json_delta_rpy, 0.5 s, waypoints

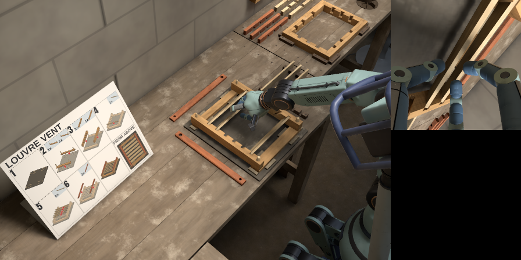R 542 3 73, 65 -4 -76, 76 -6 65, 27, tips 0 -25 147, 16 10 146, -17 10 147. Base. Camera 16 910 1260, 39 -49 -78, -78 -63 0

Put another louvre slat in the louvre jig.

{"arm": {"position": {"x": -45.8, "y": -155.3, "z": 26.2}, "rotation": {"roll": -4.1, "pitch": 15.5, "yaw": -2.2}, "grip": 0.20, "thumb": {"thumb_x": 0.0, "thumb_y": 2.7, "thumb_z": -0.5}, "index": {"index_x": 1.9, "index_y": 1.0, "index_z": 0.1}, "middle": {"middle_x": -2.4, "middle_y": 1.3, "middle_z": 0.2}}, "base": {"forward": 0.2, "left": 0.0, "turn_left": 0.0}}
